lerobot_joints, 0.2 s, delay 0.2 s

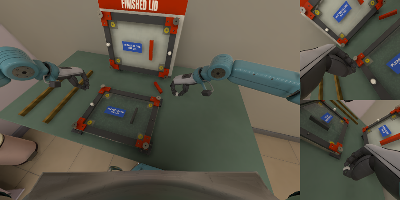R joints 85 53 -85 112 77 -50 3, 491 -144 89, 0 0 -100, 54 84 0, 8, tips 15 34 124, 24 56 125, 6 58 125. L joints 96 78 -91 119 70 -54 30, 493 319 135, -1 0 -100, -95 31 1, 0, tips 16 -42 124, 23 -52 125, 7 -50 125. Torso joints 257. Base. Head 0 55. Camera 160 0 500, 57 0 -82, 0 -100 0
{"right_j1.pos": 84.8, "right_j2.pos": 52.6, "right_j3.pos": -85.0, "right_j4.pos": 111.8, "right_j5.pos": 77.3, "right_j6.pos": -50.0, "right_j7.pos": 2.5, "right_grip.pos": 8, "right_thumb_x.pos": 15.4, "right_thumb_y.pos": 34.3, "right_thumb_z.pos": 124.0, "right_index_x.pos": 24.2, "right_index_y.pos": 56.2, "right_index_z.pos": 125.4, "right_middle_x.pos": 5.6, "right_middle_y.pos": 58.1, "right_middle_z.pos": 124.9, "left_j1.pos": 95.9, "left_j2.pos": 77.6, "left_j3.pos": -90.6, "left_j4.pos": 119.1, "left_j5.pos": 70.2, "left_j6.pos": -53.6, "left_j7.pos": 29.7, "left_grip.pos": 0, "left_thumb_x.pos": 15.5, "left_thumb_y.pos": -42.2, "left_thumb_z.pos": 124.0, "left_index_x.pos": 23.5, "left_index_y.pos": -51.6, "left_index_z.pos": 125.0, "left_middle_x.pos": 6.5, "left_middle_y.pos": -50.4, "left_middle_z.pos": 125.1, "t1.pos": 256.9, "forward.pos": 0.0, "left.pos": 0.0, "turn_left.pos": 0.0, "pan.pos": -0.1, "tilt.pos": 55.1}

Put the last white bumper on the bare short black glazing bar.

{"right_j1.pos": 84.3, "right_j2.pos": 45.0, "right_j3.pos": -86.3, "right_j4.pos": 119.5, "right_j5.pos": 76.4, "right_j6.pos": -52.1, "right_j7.pos": 1.5, "right_grip.pos": 0, "right_thumb_x.pos": 16.2, "right_thumb_y.pos": 46.5, "right_thumb_z.pos": 119.9, "right_index_x.pos": 22.5, "right_index_y.pos": 50.2, "right_index_z.pos": 122.9, "right_middle_x.pos": 6.0, "right_middle_y.pos": 52.7, "right_middle_z.pos": 122.5, "left_j1.pos": 95.9, "left_j2.pos": 77.6, "left_j3.pos": -90.6, "left_j4.pos": 119.1, "left_j5.pos": 70.2, "left_j6.pos": -53.6, "left_j7.pos": 29.7, "left_grip.pos": 0, "left_thumb_x.pos": 15.6, "left_thumb_y.pos": -44.7, "left_thumb_z.pos": 123.4, "left_index_x.pos": 23.6, "left_index_y.pos": -50.3, "left_index_z.pos": 124.8, "left_middle_x.pos": 6.1, "left_middle_y.pos": -49.1, "left_middle_z.pos": 124.7, "t1.pos": 256.9, "forward.pos": 0.1, "left.pos": 0.0, "turn_left.pos": 0.0, "pan.pos": 0.1, "tilt.pos": 55.0}
